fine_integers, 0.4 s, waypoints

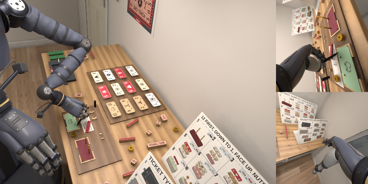R 572 -214 407, 0 0 -100, 100 0 0, 96, tips 15 -12 123, 21 106 124, 4 106 125, -13 107 122, -28 104 102. L 392 211 69, 14 63 -77, -98 21 0, 5, tips 15 -37 124, 24 -57 126, 6 -57 125, -9 -40 59, -20 -38 57. Base. Camera 880 -425 882, -24 73 -64, 92 39 10
57154,-21429,40720,-22211,-22215,8,9600,1494,-1204,12306,2111,10564,12424,395,10632,12533,-1255,10667,12163,-2814,10436,10223,39240,21099,6867,-15884,19773,5817,475,1521,-3720,12423,2439,-5683,12588,603,-5707,12538,-946,-3995,5880,-2018,-3798,5662,0,0,0

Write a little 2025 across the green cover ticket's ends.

57162,-21424,40718,-22214,-22213,7,9600,1492,-1200,12307,2112,10562,12425,393,10631,12533,-1256,10666,12164,-2815,10434,10224,39022,20813,6846,-15879,19770,5824,0,1727,-5704,11643,2212,-4675,12210,540,-4641,12032,-963,-4006,5867,-1953,-3798,5709,0,0,-11
